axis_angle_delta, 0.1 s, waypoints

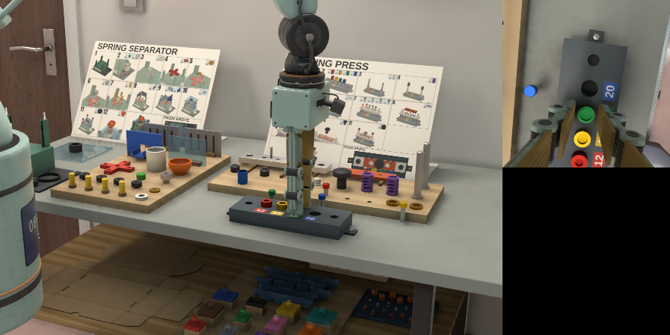R 670 24 56, 0 0 -100, -52 -85 0, 34. Base. Camera 387 -1381 579, 12 94 -30, 99 -13 0

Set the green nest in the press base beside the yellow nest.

position: 0.0 0.0 0.0; rotation: 0.38 0.19 0.90 0.5; gripper: 3.7
base: 0.0 0.0 0.0
